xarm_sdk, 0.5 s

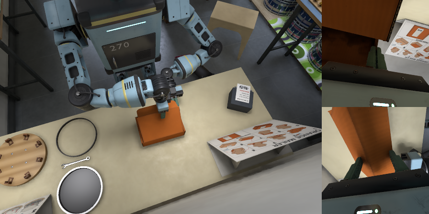R 406 53 1011, 7 -1 -100, -99 7 -7, 70. L 410 143 955, 99 -6 -10, 6 100 0, 2. Base. Camera 761 -58 1873, -39 12 -91, 31 95 -1
right.set_servo_cartesian([406.4, 52.5, 1010.7, -175.8, -0.5, -94.1])
right.set_gripper_position(544)
left.set_servo_cartesian([409.8, 142.6, 954.7, -178.3, 84.2, 178.4])
left.set_gripper_position(16)
base.move(0.0, 0.0, 0.0)

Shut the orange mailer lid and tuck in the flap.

right.set_servo_cartesian([409.9, 50.8, 1004.2, -175.7, -0.4, -94.6])
right.set_gripper_position(538)
left.set_servo_cartesian([408.9, 141.4, 957.0, -172.1, 84.6, 184.0])
left.set_gripper_position(1)
